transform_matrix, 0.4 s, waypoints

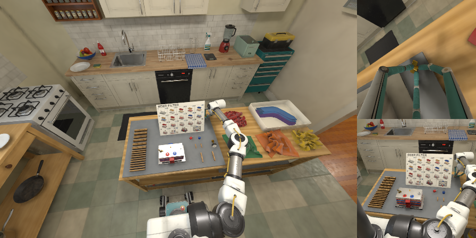R 829 -389 25, 34 14 -93, -81 -47 -36, 13, tips 0 -14 199, 10 7 198, -10 6 198. Base. Camera 87 -17 1004, 60 -7 -80, -11 -99 0
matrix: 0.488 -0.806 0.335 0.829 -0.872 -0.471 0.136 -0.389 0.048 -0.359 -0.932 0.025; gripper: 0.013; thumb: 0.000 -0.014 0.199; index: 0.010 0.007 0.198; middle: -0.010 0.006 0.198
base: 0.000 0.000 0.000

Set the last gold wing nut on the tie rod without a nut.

matrix: 0.488 -0.808 0.328 0.805 -0.871 -0.472 0.135 -0.394 0.046 -0.352 -0.935 0.030; gripper: 0.000; thumb: 0.000 -0.010 0.198; index: 0.010 0.005 0.199; middle: -0.010 0.004 0.198
